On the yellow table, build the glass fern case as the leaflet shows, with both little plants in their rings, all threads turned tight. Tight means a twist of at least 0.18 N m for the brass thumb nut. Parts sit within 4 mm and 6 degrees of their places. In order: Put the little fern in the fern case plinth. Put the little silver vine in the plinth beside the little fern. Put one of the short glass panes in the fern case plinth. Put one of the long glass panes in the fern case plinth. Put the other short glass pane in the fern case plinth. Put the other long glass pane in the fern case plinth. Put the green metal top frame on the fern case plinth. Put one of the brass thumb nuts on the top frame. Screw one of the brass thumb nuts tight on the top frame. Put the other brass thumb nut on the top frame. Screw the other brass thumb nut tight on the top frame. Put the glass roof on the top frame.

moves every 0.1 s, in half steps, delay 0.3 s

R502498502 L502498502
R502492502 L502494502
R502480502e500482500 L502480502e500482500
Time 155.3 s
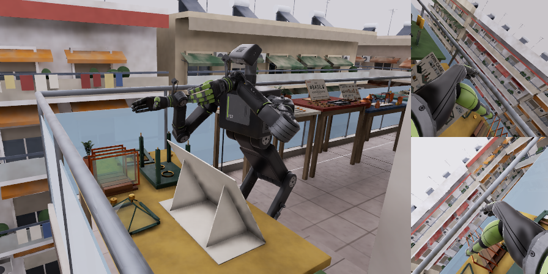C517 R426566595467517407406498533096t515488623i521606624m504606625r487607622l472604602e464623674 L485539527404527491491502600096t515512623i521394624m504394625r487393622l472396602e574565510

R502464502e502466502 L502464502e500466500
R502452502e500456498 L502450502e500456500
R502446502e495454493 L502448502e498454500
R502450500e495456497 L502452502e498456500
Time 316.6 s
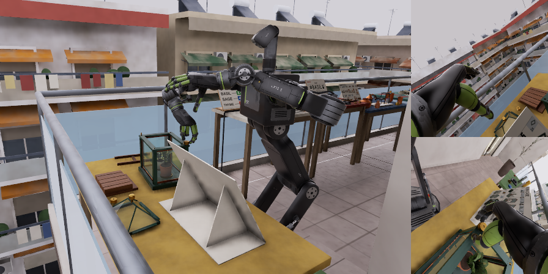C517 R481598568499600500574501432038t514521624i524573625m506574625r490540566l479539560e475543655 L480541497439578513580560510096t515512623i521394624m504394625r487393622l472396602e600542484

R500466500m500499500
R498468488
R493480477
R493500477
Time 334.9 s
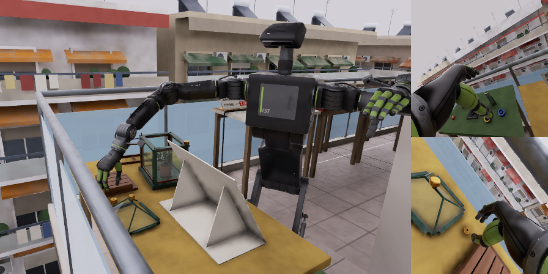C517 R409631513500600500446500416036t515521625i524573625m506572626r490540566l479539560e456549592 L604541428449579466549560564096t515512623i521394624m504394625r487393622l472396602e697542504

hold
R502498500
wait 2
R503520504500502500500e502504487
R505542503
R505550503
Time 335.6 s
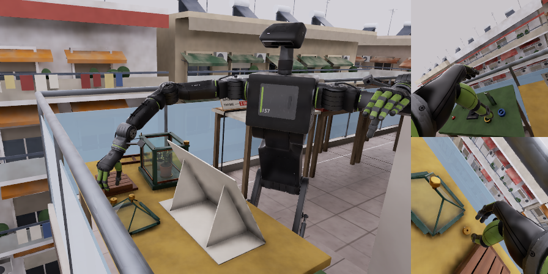C517 R409631513500600500447500415036t515521625i524573625m506572626r490540566l479539560e456549592 L604541428449579466549560564096t515512623i521394624m504394625r487393622l472396602e697542504

R505550503
R502544502
R502532502
R502516502500500502500
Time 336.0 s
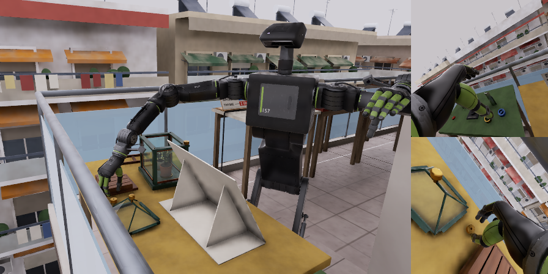C517 R410639513500600500446500416036t515521625i524573625m506572626r490540566l479539560e457553589 L604541428449579466549560564096t515512623i521394624m504394625r487393622l472396602e697542504

hold
hold
hold
Rt500507500i500496500m500494500
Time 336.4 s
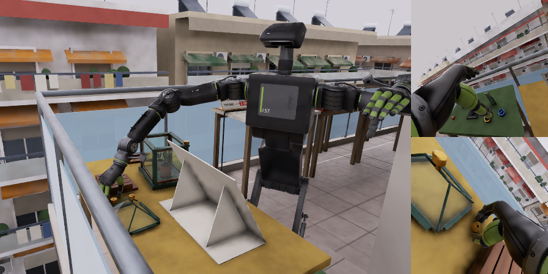C517 R410647513500600500446500416036t515521625i524573625m506572626r490540566l479539560e458558587 L604541428449579466549560564096t515512623i521394624m504394625r487393622l472396602e698542504

hold
Rt500507500i500496501m500494500
Rt500506499i500496500m500494499
Rt500505500i500495500m500494500
Ri500493500m500495500
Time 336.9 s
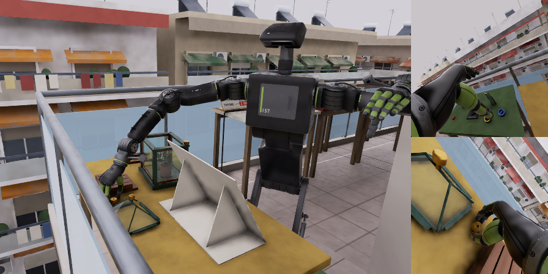C517 R410647513500600500446500416028t515526625i524570625m506568626r490540566l479539560e458558587 L604541428449579466549560564096t515512623i521394624m504394625r487393622l472396602e697542504

Rt500499500m500500499
Rt500504498i499498499m500498498
Rt501512496i499497498m500495497r500500498l500500498
Rt501515496i499496498m500494498r500500497
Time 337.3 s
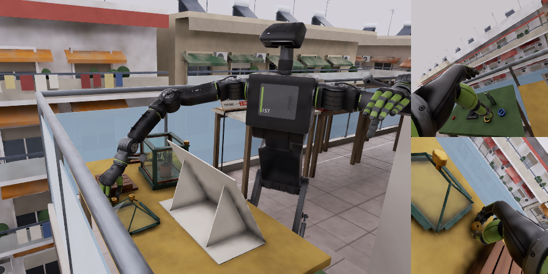C517 R410646513500600500446500416020t515529625i524565626m506563626r490540566l479539560e458558587 L604541428449579466549560564096t515512623i521394624m504394625r487393622l472396602e698542504

Rt501513497l501500497
Rt501511497i499494498r500500497l501501497
Rr500500497
Rl500500498
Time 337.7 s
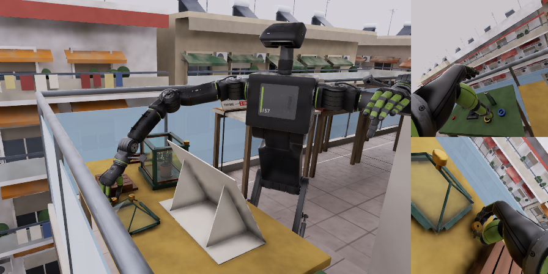C517 R410647513500600500446500416018t515531624i524565625m506562625r490540564l479539558e458558587 L604541428449579466549560564096t515512623i521394624m504394625r487393622l472396602e698542504

Rr500500497l500500498
R500494502
R500476502i499495499r500501497l500501498
R501454506
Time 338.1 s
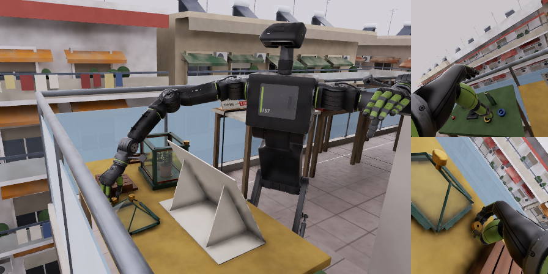C517 R410647513500600500446500416018t515531624i524564625m506562625r490540561l479540556e458558587 L604541428449579466549560564096t515512623i521394624m504394625r487393622l472396602e698542504

R495436525500494500500r500501498l500501498
R489426547500488500500
R488420562500486500500t501512497i499494498m500494498r500501499l500501498e492464573
R493420567500486498500t501514496i499493498m499493497e496468574
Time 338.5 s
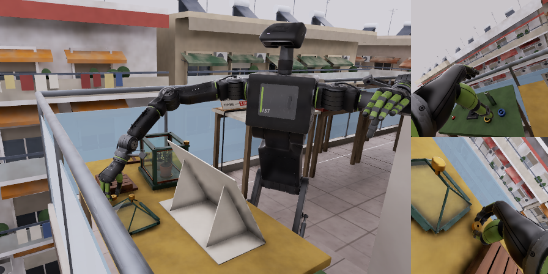C517 R410642514500600500446500416018t516531624i524565625m506562625r490541558l479541553e457554589 L604541428449579466549560564096t515512623i521394624m504394625r487393622l472396602e698542504

R497420568500484498500t501515495i499492498m499492497r499501499e503472579
R501420569500484500500t501516495r499501499
R505422568500486500500m500492497
R509422568500486498500
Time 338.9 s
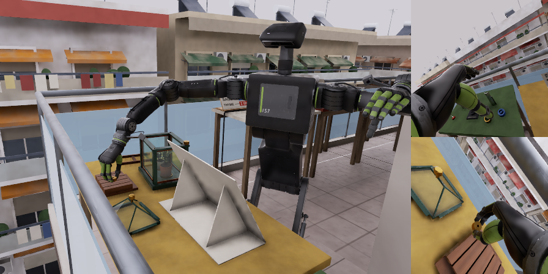C517 R407626525500600500454500411017t516531624i524564625m506562625r490542557l478542551e456547605 L604541428448579466549560564096t515512623i521394624m504394625r487393622l472396602e698542504

R513424569500486498500
R516426570500486500500
R518428574500486500500
R521430575500486498500
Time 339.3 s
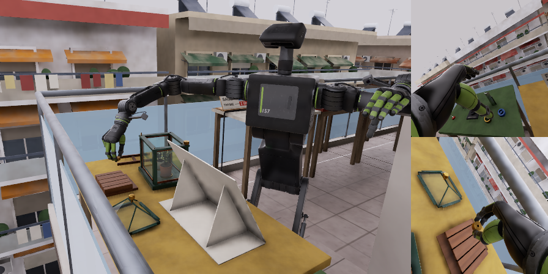C517 R408609540499600500464500407017t516531624i524564625m506562625r490542556l478542551e459543622 L604541428448579466549560564096t515512623i521394624m504394625r487393622l472396602e697542504

R524434579502484498500
R526442582502484498500
R527454588500484498500
R528466592500484500500
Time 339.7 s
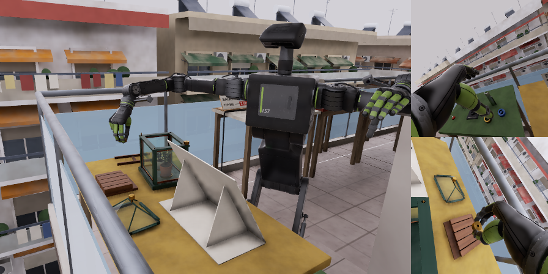C517 R411596554499600500472499404017t516531624i524564625m506562625r490543556l478542551e465543637 L604541428448579466549560564096t515512623i521394624m504394625r487393622l472396602e697542504

R525488597500484500500e540520549
R522508591500484498500
R514520573500488498500
R508522551502492500500t501513497i498493498m500493498
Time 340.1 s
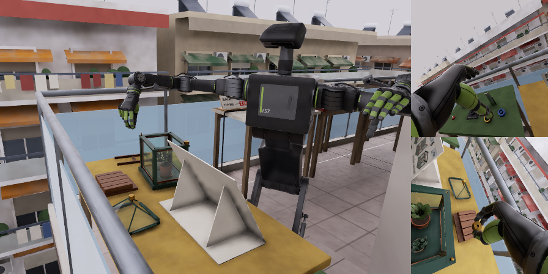C517 R417584575499600500485500401017t516531624i524564625m506562625r490543556l478542551e473545649 L603541428448579466549560564096t515512623i521394624m504394625r487393622l472396602e697542504

R505514526502496500500t500511497i498494498m500494498
Rt500510497
Rr500501500
Rt501511497
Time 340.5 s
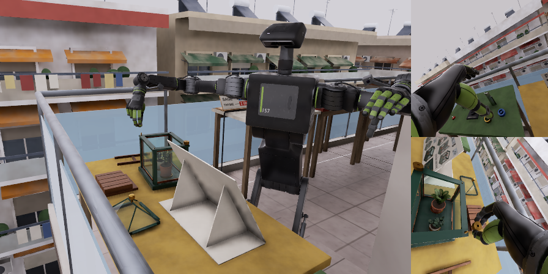C517 R421588591499600500494500400017t516531624i524564625m506562625r490543556l478542551e480548657 L604541428449579466549560564096t515512623i521394624m504394625r487393622l472396602e697542504

hold
hold
R505514503
R505530505500498500500
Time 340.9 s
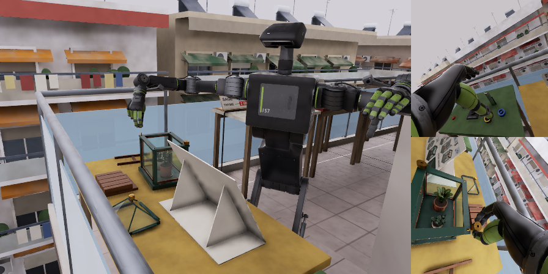C517 R421588592500600500495500400017t515530624i523564625m506562625r490543556l478542551e480548657 L604541428449579466549560564096t515512623i521394624m504394625r487393622l472396602e697542504

R505530505
R503520504500500502500
R502514502
R502510500
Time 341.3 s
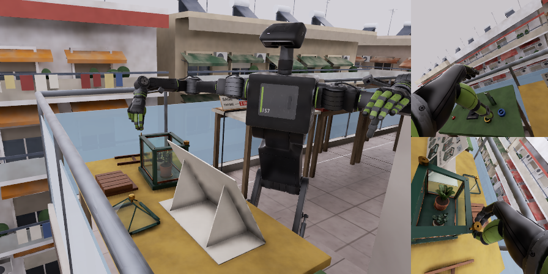C517 R422593592500600500495500400017t515530624i523564625m506562625r490543556l478542551e481548657 L604541428449579466549560564096t515512623i521394624m504394625r487393622l472396602e697542504

R502506500
Rt501514496
R500506500t501516496m500494498
Rt501517494i499493498m500493497
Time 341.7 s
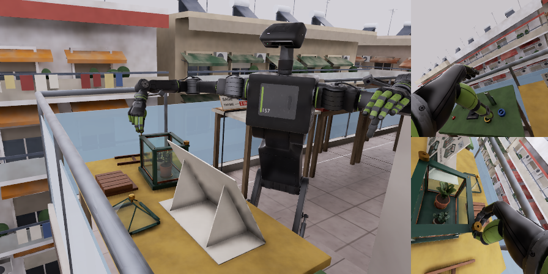C517 R422595593499600500495500400017t515530624i523564625m506561625r490543556l478542551e481549658 L604541428448579466549560564096t515512623i521394624m504394625r487393622l472396602e697542504

R500504500
R502498500
R502490500t501516495
hold
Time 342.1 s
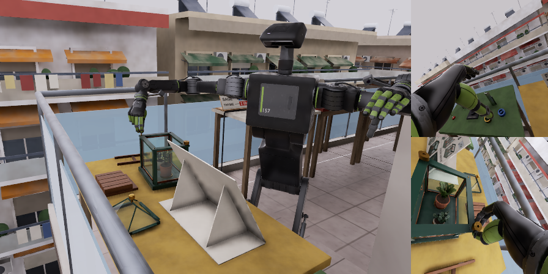C517 R422595593499600500495500400017t515530624i523564625m506561624r490543556l478542551e481549658 L604541428448579466549560564096t515512623i521394624m504394625r487393622l472396602e697542504

R502494498
R501496496
hold
R502502500
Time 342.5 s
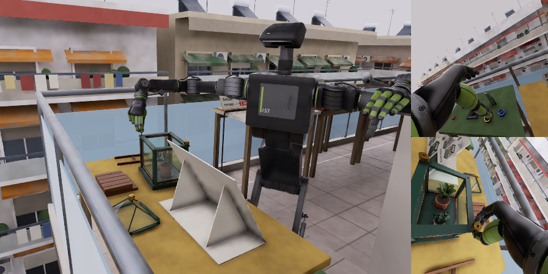C517 R422595592499600500495500400017t515531624i523564625m506561624r490543556l478542551e481549658 L604541428449579466549560564096t515512623i521394624m504394625r487393622l472396602e697542504

R502506502
R500506502
R500506500
hold
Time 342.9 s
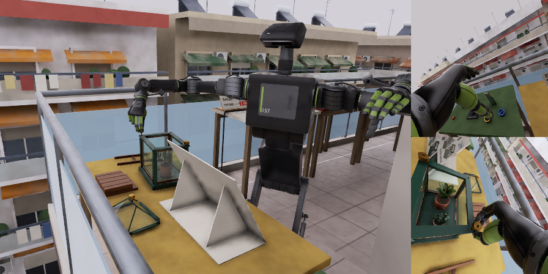C517 R422595592499600500495500400017t515531624i523564625m506561624r490543556l478542551e481549658 L604541428449579466549560564096t515512623i521394624m504394625r487393622l472396602e697542504

hold
hold
hold
R502504500
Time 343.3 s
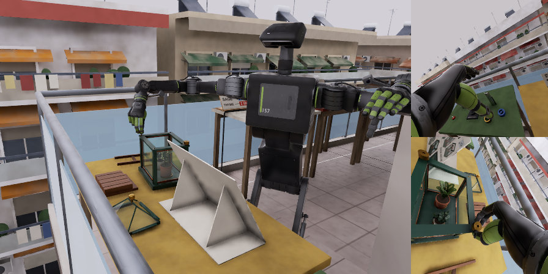C517 R422596592499600500495500400017t515531624i523564625m506561624r490543556l478542551e481549658 L604541428449579466549560564096t515512623i521394624m504394625r487393622l472396602e697542504

R502510500
R502508500
hold
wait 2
R502502500502538500500e522500520
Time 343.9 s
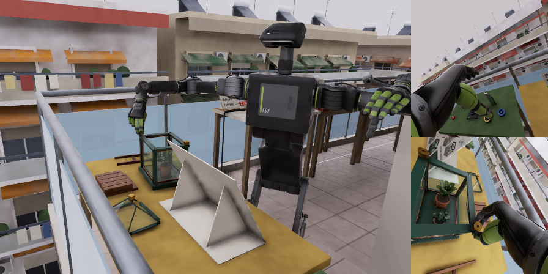C517 R422598592499600500495500400017t515530624i523564625m506561624r490543556l478542551e481549658 L604541428449579466549560564096t515512623i521394624m504394625r487393622l472396602e697542504

R502502500502578500500
R502500502500586500500e539482533
R500502502498580500500
R500502500498574500500
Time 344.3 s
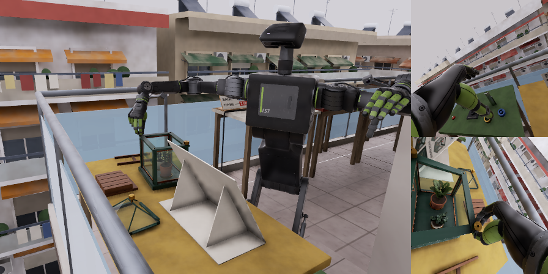C517 R422598592499600501484501401017t515530624i523563625m506561624r490543556l478542551e483549659 L604541428449579466549560564096t515512623i521394624m504394625r487393622l472396602e697542504

R500502500500548500500
R500502498500518500500
hold
hold
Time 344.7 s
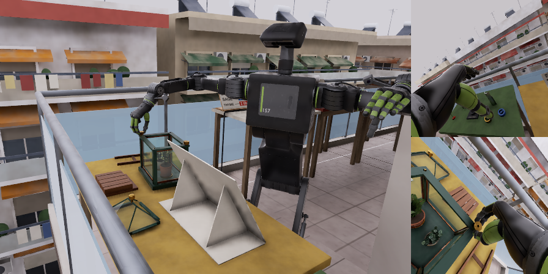C517 R422598592499600500430500428017t514531624i523564625m506561624r490543556l478542551e489543665 L604541428448579466549560564096t515512623i521394624m504394625r487393622l472396602e697542504

Rt502513497i500495499m499494498
Rt501505499i500498500m500498499
Rt500499500i500501500m500501500
Rt500497500i499503500m501503500
R500502500t500496500i500505500m500505500
Rt501491500i500510500m500511500r500500503l500499501
Rt501493500i500507500m500509501r500498506l501498505
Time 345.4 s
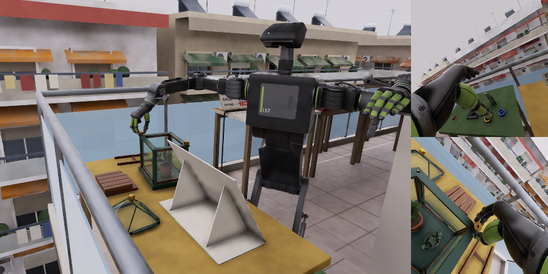C517 R422598592499600500425499434019t514529624i524564625m506562624r490543556l478542551e489543665 L604541428448579466549560564096t515512623i521394624m504394625r487393622l472396602e697542504

Rr500499504l500498504
Rr500498506l501498506
Rr500498503
Rr500498503l501500504
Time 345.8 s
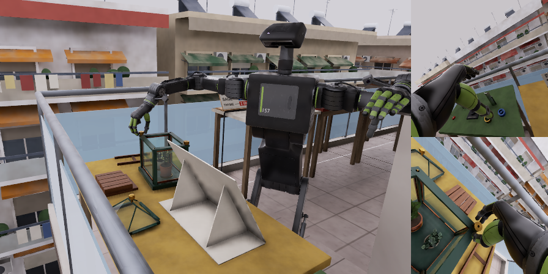C517 R422598592499600500425500434035t514522624i524572625m506571625r490543559l478541552e489543665 L604541428449579466549560564096t515512623i521394624m504394625r487393622l472396602e697542504

R495498495r500500502l500500502
R489498486r500500502e483506487
R495498474500496500500e481504485
R503498465500492500500e483504487
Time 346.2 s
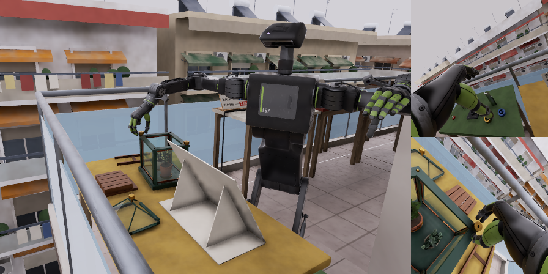C517 R422598592499600500425500434038t515520624i523573625m506573625r490540564l479539558e489543665 L604541428448579466549560564096t515512623i521394624m504394625r487393622l472396602e697542504

R496496460500488500500t502503500
R481498465500488500500t503506500
R470498479500488502500t501509500
R463498497500488502500t498510499
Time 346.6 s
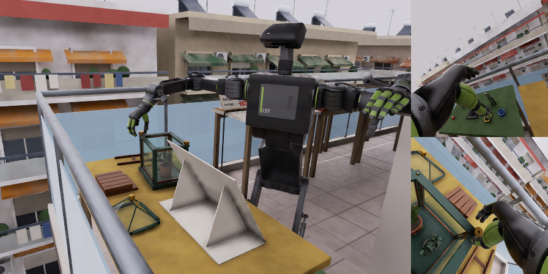C517 R421598589500600501426500432042t513516624i523573625m506573625r490540566l478539559e486543662 L604541428448579466549560564096t515512623i521394624m504394625r487393622l472396602e697542504

R469498518500488500500t495508499
R482500534498488500500t494503499
R501500538498488500500t496500500
R521498535500488500500t497497500
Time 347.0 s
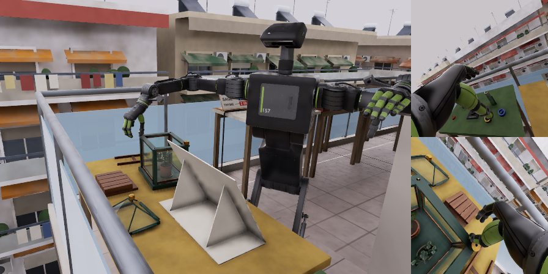C517 R417598582500600501433500426039t520519625i523573625m506573625r490540566l478539559e480543657 L604541428448579466549560564096t515512623i521394624m504394625r487393622l472396602e697542504

R534498518500488500500t499494501
R539498501500488502500t501494501
R537498483500488500500t503494501
R528498468500488498500t506496501
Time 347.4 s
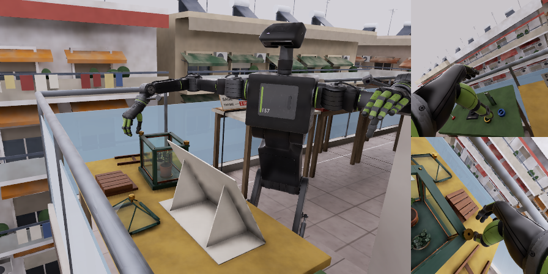C517 R415598590500600500440500420032t513526624i523573625m506573625r490540566l478539559e483544660 L603541428449579466549560564096t515512623i521394624m504394625r487393622l472396602e697542504

R511498461500488500500t508500500
R492498459500488500500t507505500
R476498470500488500500t504508499
R466498484500488500500t500511499e475508476
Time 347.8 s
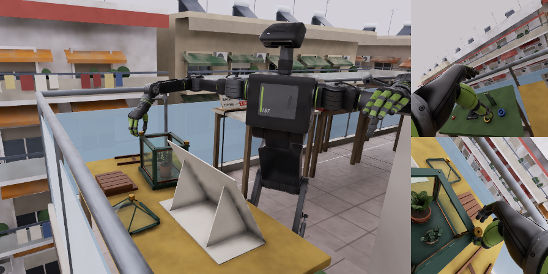C517 R422598588500600500448500415043t511515625i523573625m506573625r490540566l478539559e485544662 L604541429448579466549560564096t515512623i521394624m504394625r487393622l472396602e697542504

R467498507500488500500t496510499e487512486
R472498526500488500500t493506500
R489500537500488502500t491500500
R508502539500488502500t492496501
